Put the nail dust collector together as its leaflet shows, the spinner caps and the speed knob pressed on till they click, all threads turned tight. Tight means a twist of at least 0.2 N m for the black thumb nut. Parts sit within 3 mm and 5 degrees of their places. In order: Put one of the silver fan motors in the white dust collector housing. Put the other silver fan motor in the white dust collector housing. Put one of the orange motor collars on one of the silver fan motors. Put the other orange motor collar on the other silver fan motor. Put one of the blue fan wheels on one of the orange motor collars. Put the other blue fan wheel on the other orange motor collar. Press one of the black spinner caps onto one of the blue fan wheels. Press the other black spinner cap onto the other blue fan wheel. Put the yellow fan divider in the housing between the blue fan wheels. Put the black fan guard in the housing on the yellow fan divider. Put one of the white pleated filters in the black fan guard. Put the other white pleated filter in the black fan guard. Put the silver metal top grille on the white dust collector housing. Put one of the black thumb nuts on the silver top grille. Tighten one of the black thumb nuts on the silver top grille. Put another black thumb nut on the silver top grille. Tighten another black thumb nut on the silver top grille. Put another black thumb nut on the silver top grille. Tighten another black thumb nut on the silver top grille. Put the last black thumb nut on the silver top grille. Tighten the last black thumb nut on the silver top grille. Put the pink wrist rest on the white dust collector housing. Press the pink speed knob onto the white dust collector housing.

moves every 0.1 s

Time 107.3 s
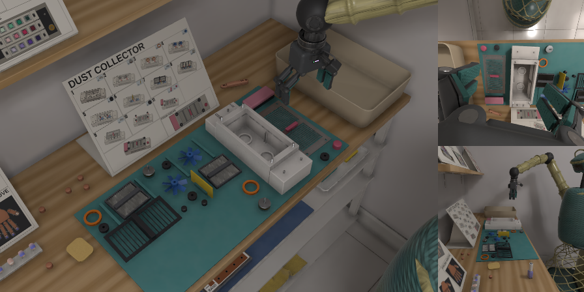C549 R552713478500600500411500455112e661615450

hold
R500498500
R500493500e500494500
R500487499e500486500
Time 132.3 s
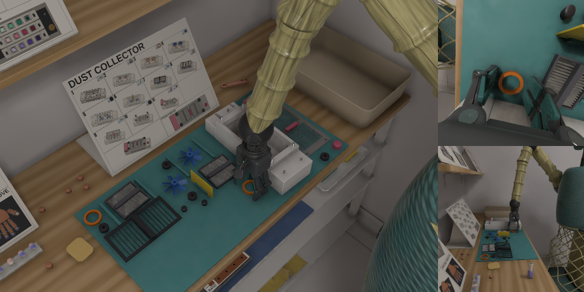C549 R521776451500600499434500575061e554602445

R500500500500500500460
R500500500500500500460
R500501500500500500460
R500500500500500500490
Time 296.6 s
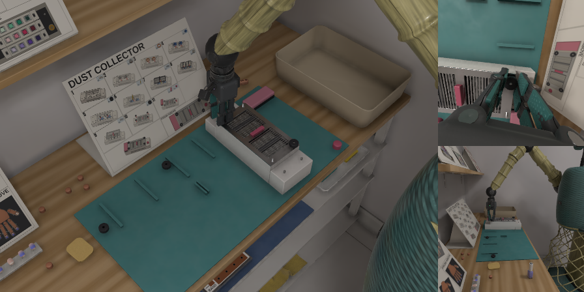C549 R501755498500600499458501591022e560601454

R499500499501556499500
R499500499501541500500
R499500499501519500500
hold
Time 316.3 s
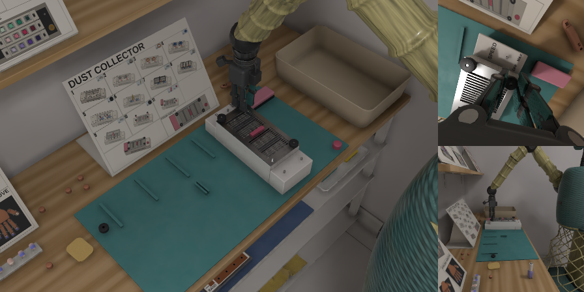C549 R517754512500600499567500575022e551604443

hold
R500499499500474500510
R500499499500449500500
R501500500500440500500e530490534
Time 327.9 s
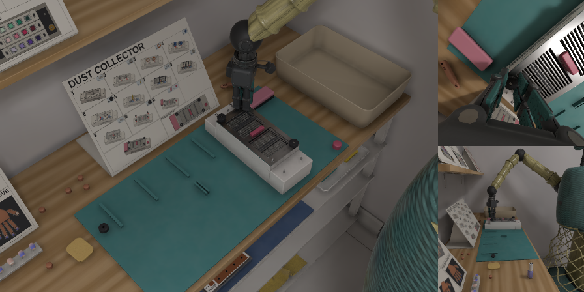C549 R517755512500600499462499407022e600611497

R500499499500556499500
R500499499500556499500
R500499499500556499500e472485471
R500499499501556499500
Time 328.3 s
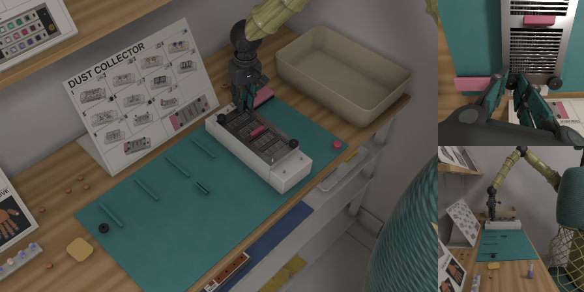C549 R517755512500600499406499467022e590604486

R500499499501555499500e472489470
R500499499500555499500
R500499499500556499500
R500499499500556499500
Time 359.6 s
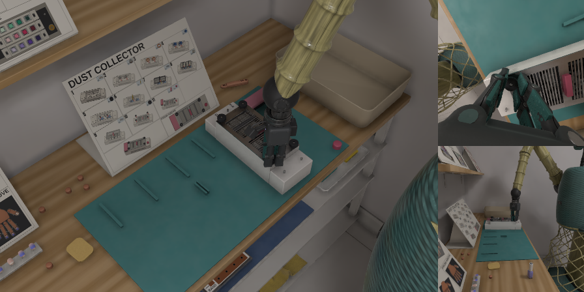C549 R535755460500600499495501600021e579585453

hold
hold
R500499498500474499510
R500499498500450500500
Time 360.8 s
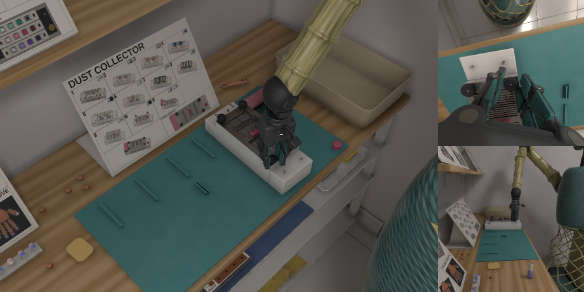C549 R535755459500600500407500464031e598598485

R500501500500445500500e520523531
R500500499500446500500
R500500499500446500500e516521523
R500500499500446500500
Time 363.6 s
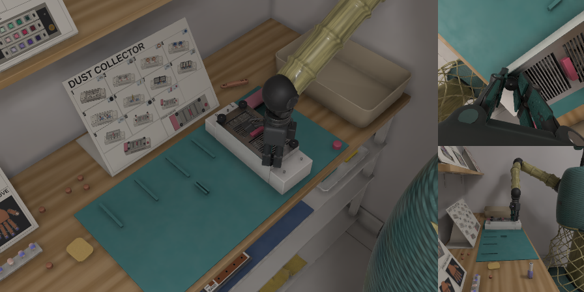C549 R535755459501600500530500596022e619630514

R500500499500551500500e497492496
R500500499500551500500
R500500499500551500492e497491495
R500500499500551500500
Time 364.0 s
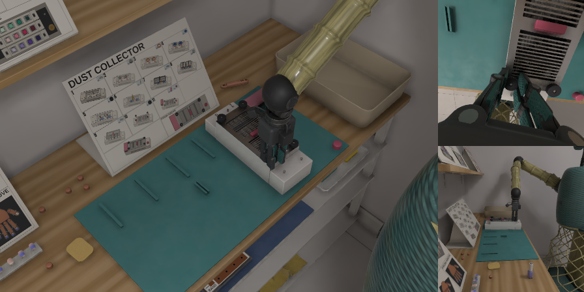C549 R535755459501600500587500549022e617626512

R500500499500551500500e496490494
R500500499500551500500
R500500499500551500500e494490493
R500500499500551500500
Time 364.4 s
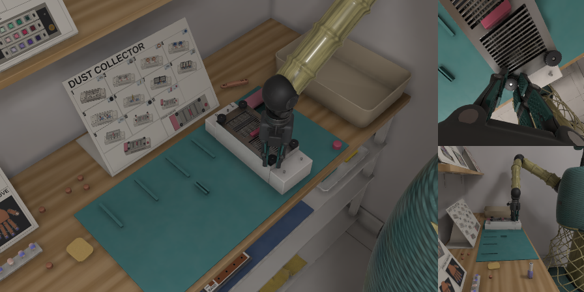C549 R535755459501600499597499474022e615622509

R500500499500552500500e494488492
R500500499500553500500
R500500499500553500500e492487490
R500500499500553500500
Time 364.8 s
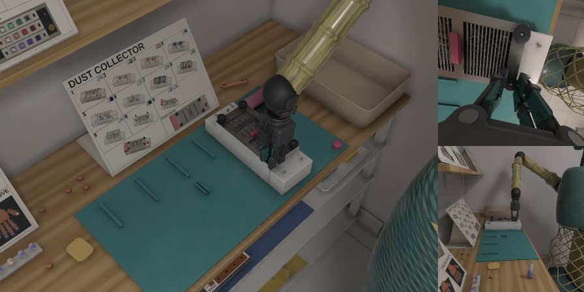C549 R535755459500600499550499414022e612616505

R500500499500554500500e490485487
R500500499500553500500
R500500499500553499500e488484484
R500500499500553499500
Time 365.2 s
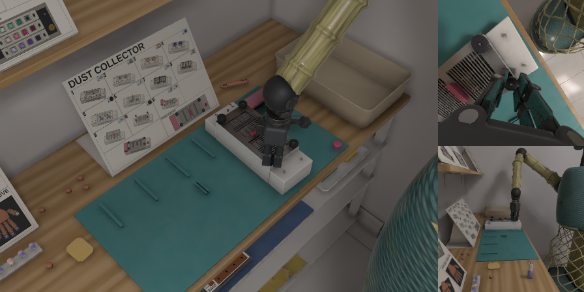C549 R535755459500600500473500404022e607609498

R500500499500554500500e486481480
R500500499500555500500
R500500499500556500500e482479473
R500500499500556500500
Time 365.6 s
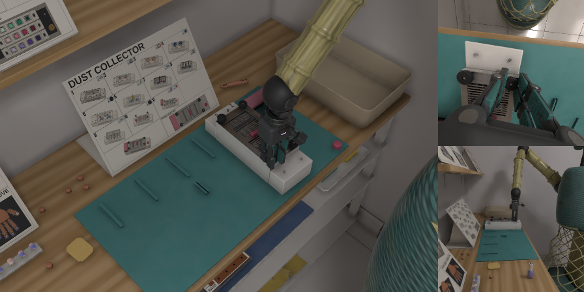C549 R535755459500600499411500454022e601600488

R500500499500557500500e478479467
R500500499500557499500
R500500499500557499500e475481462
R500499499500557500500
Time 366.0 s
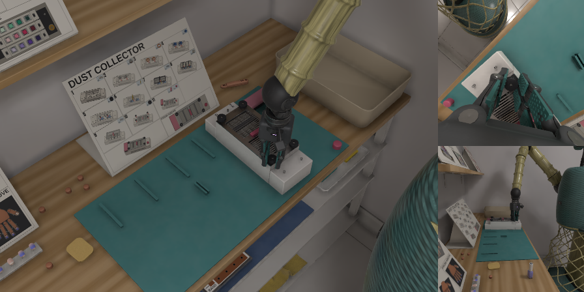C549 R535755459501600499407501536022e591592474

R500499499501557500500e476484461
R500499499500557500500
R500499499500542500500
R500499499500520499500
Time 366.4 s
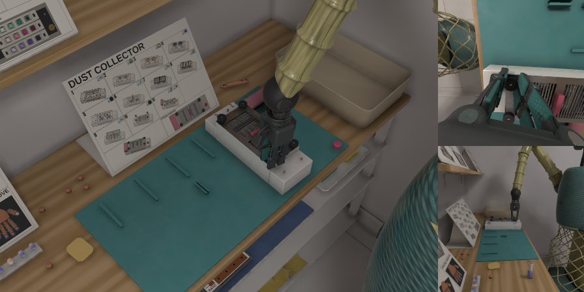C549 R535755459500600499457501590022e582586459

hold
R500498499500500500500
hold
R500498499500499500504
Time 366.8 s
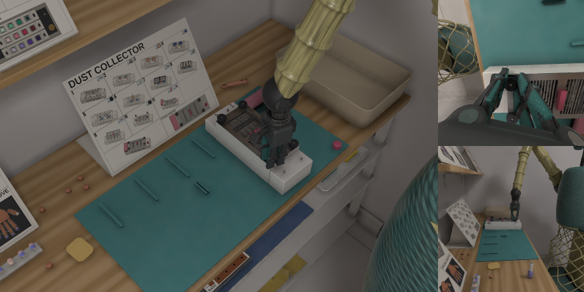C549 R535755459501600499462501592021e582586458

R500498499500510500500
R500498499500527500500
R500498499500535500500
R500498499501522500500
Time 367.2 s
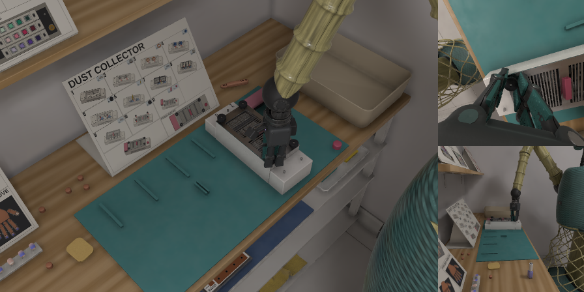C549 R535755459500600499492501600022e578585453

R500499499500508500500
hold
hold
hold
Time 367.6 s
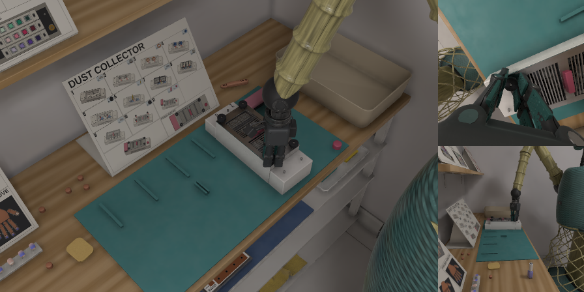C549 R535755459500600499499501600022e578585452

R500499499500497500510
R500499499500478500500
R500498499500458500500
R501499500500450500500
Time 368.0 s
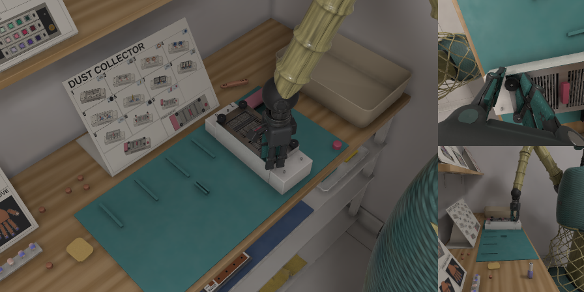C549 R535755459500600500468500595032e580585455

R500501501500448500500e518508531
R500501500500448500500
R500500500500448500500e522513536
R500499499500448500500
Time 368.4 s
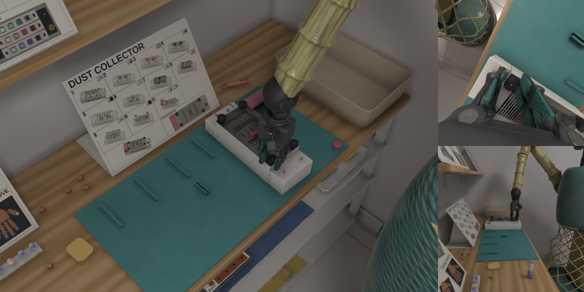C549 R535755459500600500410500544032e588589469

R500500500500448500500e523517537
R500500500500448500500
R500500500500449500500e522521535
R500500500500449500500
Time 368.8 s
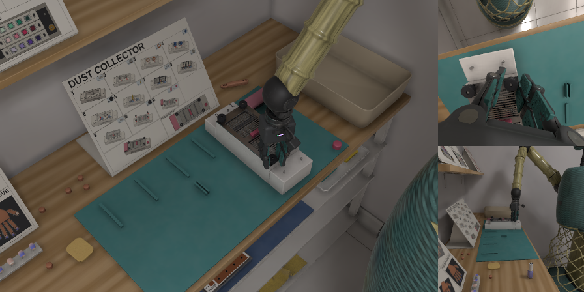C549 R535755459500600500405500468032e598597484

R500500500500452500500e518521527
R499500499500470500500
R500500499500489500500
hold
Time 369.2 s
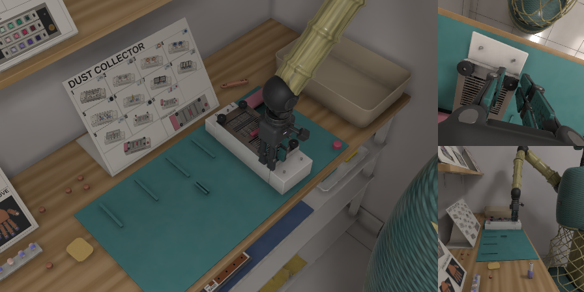C549 R535755459500600500430500428032e603603491

hold
R500500500500522500483e493492490
R500500500500544500500
R499499499500552500500e481480471
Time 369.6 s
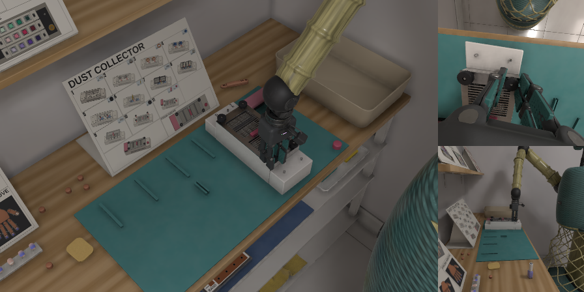C549 R535755459500600499416500445027e599599487

R499499499500552500500
R500499499500552500500e479481467
R500499499500553500492
R499499499500553500500e479484466
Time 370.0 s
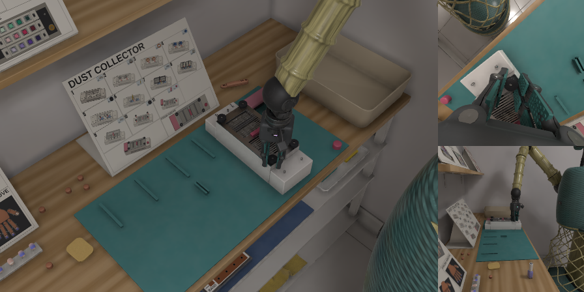C549 R535755459500600500404500530023e590591472

R500499499500553500500
R500498499500553500500
R499499499500549500500e483491470
R499499499500531500500
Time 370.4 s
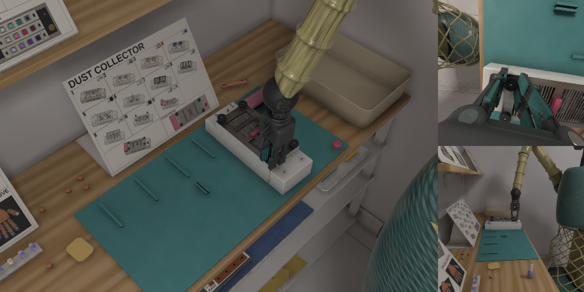C549 R535755459500600499452501588023e582586459

R499499499500511500500
hold
R500498499500500500500
R500498499500503500504
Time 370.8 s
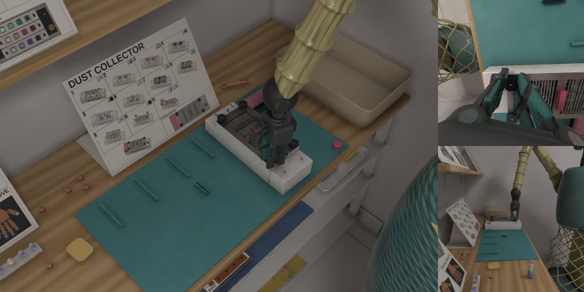C549 R535755459500600500461501592021e581586457

R500498499500521500500
R499498499500538500500
R499498499500529500500
R499499499500511500500
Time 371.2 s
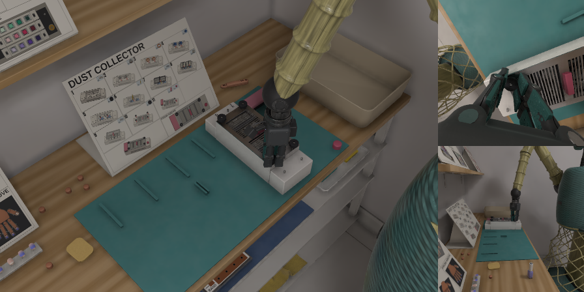C549 R535755459500600499497501600022e577585451

hold
hold
hold
hold
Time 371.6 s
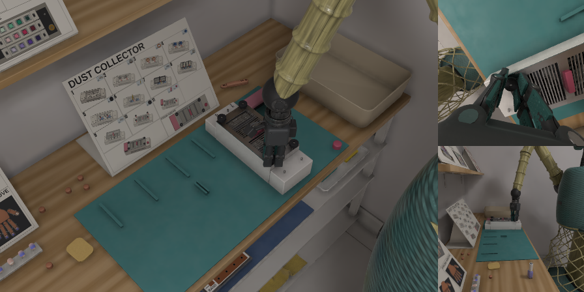C549 R535755459500600499499501600022e577585451

R500499499500476500510
R500499499500453500500e515504524
R500498499500444500500e520506532
R501500500500443500500
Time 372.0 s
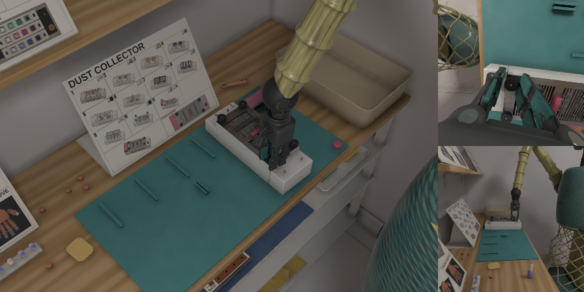C549 R535755459501600500438501579032e582586459

R500501500500443500500e522512537
R499500500500444500500
R500500500500445500500e525517540
R501500500500445500500
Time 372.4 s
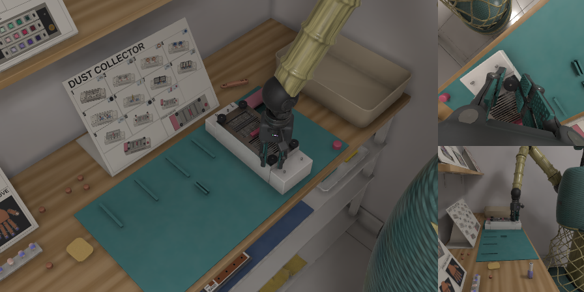C549 R535755459500600500400500506032e592592475

R500500500500444500500e524522538
R499500500500444500500
R500500500500444500500e521523532
R500500499500444500500
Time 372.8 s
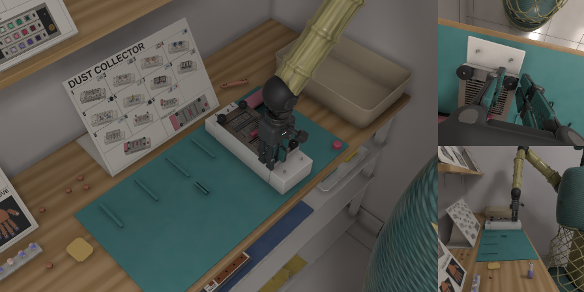C549 R535755459500600500422500437032e601601490

R500500499500445500500e517522526
R500500500500446500500
R500500500500447500500e514520520
R500500499500447500500
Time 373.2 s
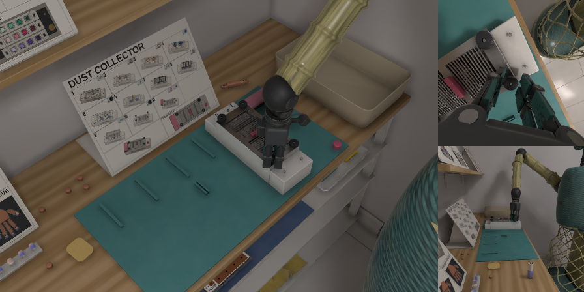C549 R535755459500600500503500400032e608610500

R500500500500447500500e511518515
R500500499500446500500e510517514
R500500500500447500500e509516513
R500500500500448500500e508514511
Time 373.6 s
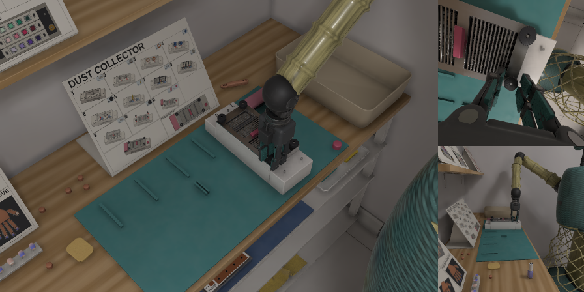C549 R535755459500600499574499433032e612617506

R500500499500449500500e507514510
R500500499500449500500
R500500500500449500500e506512508
R500500500500449500500
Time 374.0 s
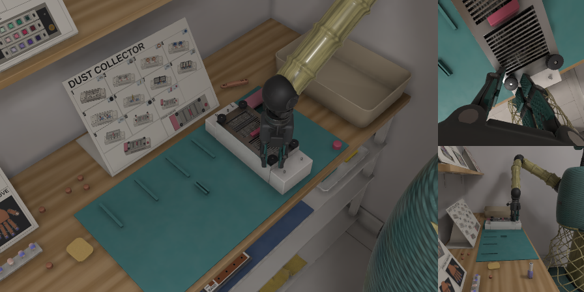C549 R535755459501600499600499503032e615623510

R500500500500449500500e506511507
R500500500500449500500
R500500499500451500500e505511507
R499499499500468500500
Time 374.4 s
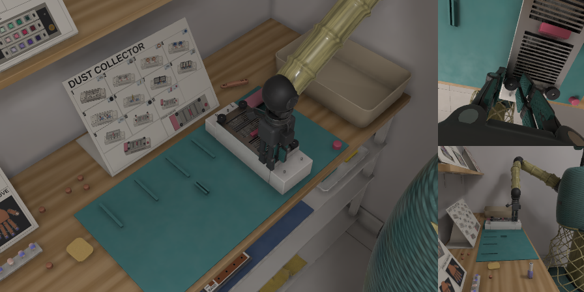C549 R535755459501600500577500564032e617627512

R500500500500488500500
hold
hold
R500500499500522500483
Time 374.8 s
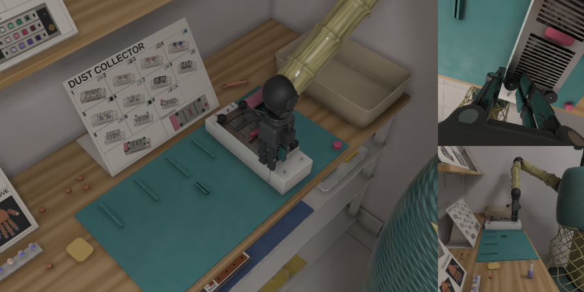C549 R535755459501600500572500569032e618628513

R500500499500543500500e496492495
R500500499500551500500
R500499499500552500500e496490494
R500499499500552500500
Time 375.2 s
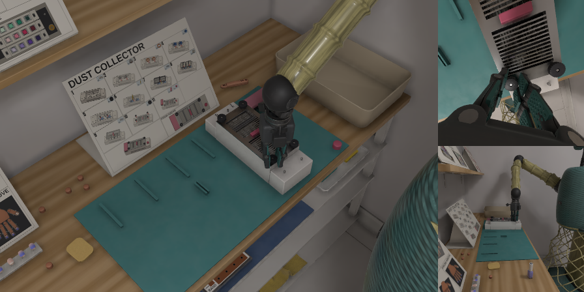C549 R535755459501600499600499510022e616624510

R500499499500551500492e495489493
R500499499500552500500e494489492
R500499499500552500500e493488491
R500499499500552500500
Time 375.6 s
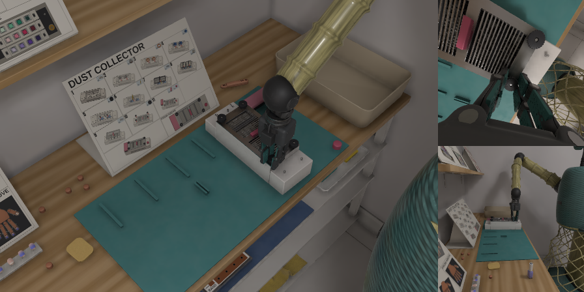C549 R535755459500600499572500431022e613619507

R500499499500552500500e492486489
R499499499500552499500
R500499499500553499500e491485487
R500499499500554500500
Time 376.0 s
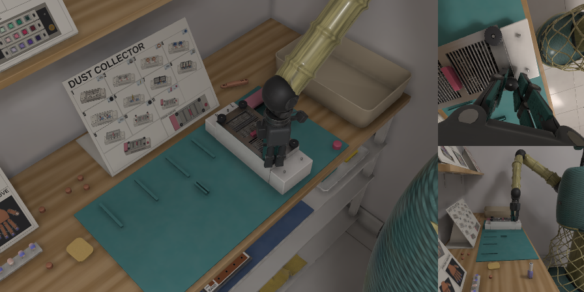C549 R535755459501600499502499400022e609612502

R500499499500554500500e489482483
R500499499500554500500e487482482
R500499499500556500500e486480479
R499499499500556500500e483479475
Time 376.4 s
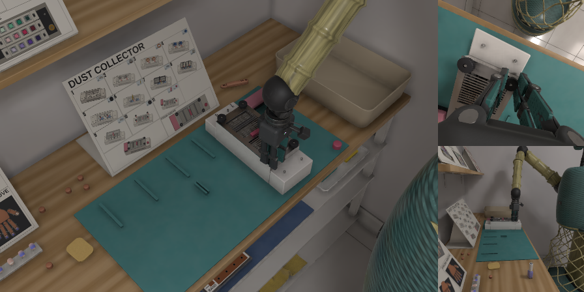C549 R535755459500600499428500431022e604604494

R499499499500557500500e481478472
R500499499500557500500e480477469
R500499499501557500500e478477465
R500499499501557500500
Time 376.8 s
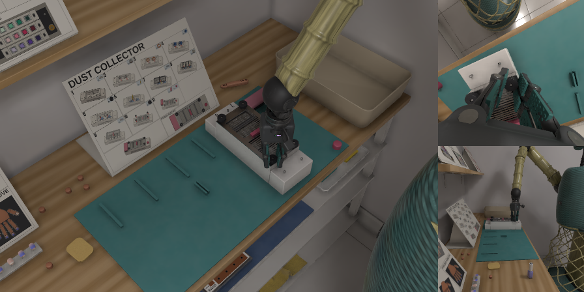C549 R535755459500600500400500508023e595595481

R500499499500557500500
R499499499499558500500e477484464
R500499499500558499500e479488466
R500499499500555499500
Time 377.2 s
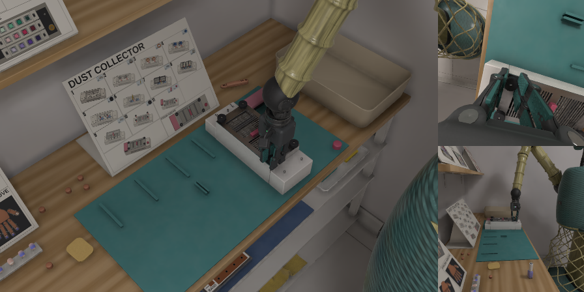C549 R535755459501600500440501580023e585588464

R499499499500538500500
hold
R500499499500503500500
hold
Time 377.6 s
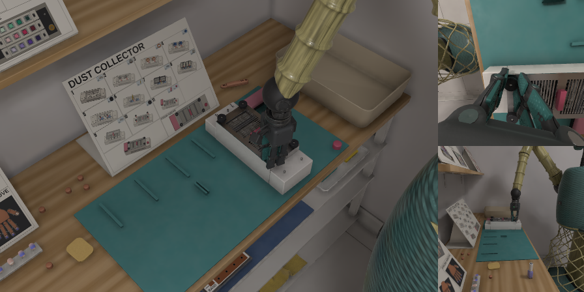C549 R535755459500600499461501592022e582586458

R500499499500501500500
R500499499500514500500
R500499499500530500500
R499498499500533500500
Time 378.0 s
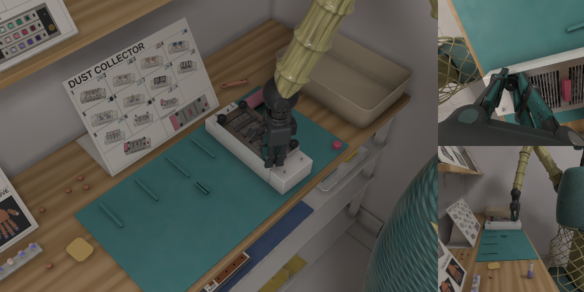C549 R535755459500600499489501599022e579585454

R499499499501519500500
hold
R500499499500501500500
R500499499500500500504
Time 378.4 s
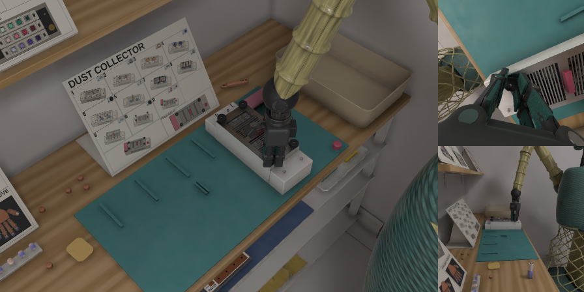C549 R535756459500600500499500600021e577585451

R500499499500500500536
Re498499497
hold
Re497499495
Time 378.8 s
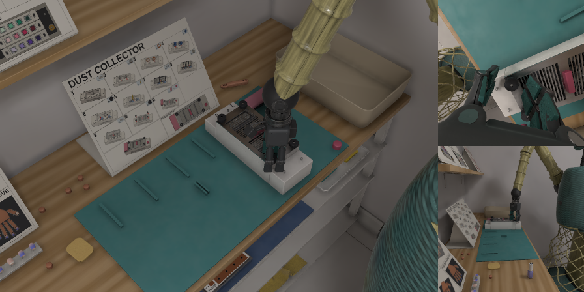C549 R535755459500600500499500600058e577585450

R500495501
R500484502500499500500e509489491
R500478507500497500500e514487491
R500482519500495500500e513491497
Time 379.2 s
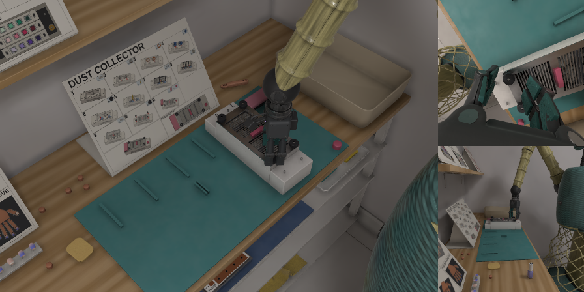C549 R535749462500600500496500600058e580581446

R499489533500493500500e509498507
R497497545500490500500e509505522
R497501552500487499500e512512535
R498504555500485499500e515516541
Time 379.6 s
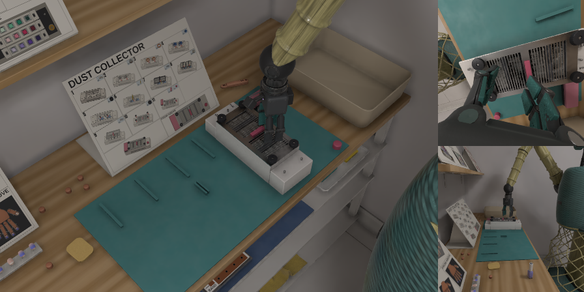C549 R534747482501600499479501598058e585583456

R498504555500484500500
R498504555501484500500
R498504555501484500500
R497504555501484500500
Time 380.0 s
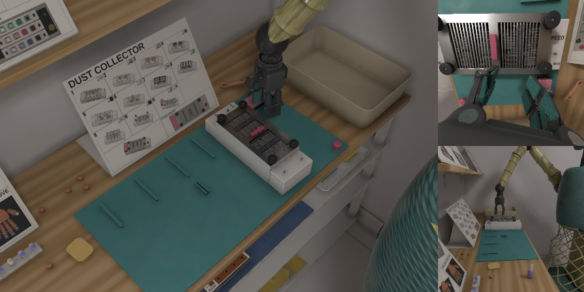C549 R533749505501600499456501590058e592591473

R498505556501484500500e521524539
R498505556501485501500e521526538
R498506552500487501500e516526533
R497509545500489500500e510526528
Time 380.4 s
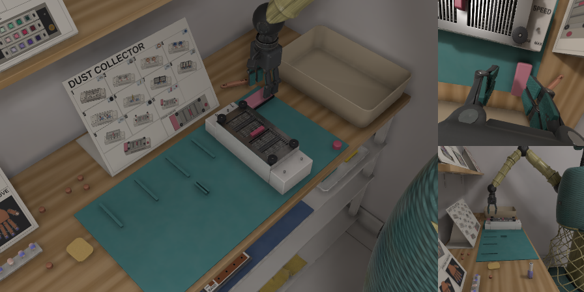C549 R532752529500600499438501579058e601602490

R497515534501492500500e504524522
R498521520501495500500
R500524509501497500500
R499525502
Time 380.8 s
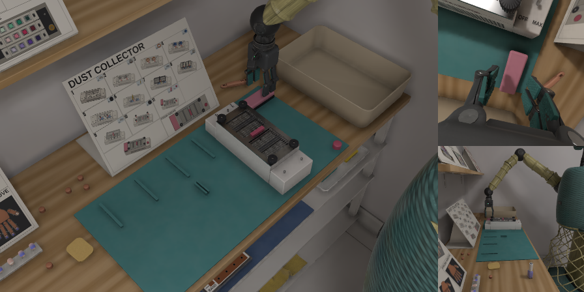C549 R532760537501600499433502574058e600612498

R499520499
R499511499
hold
hold
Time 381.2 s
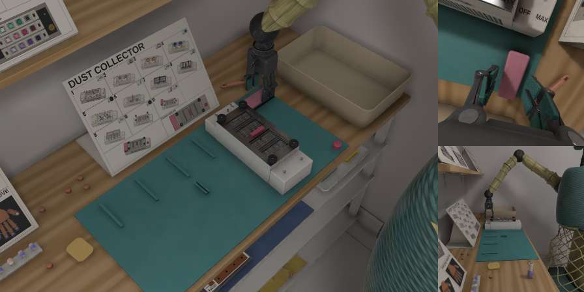C549 R531766537501600499433501574058e598615499

R499505499
R498512499
R498513499e497509504
R499508499
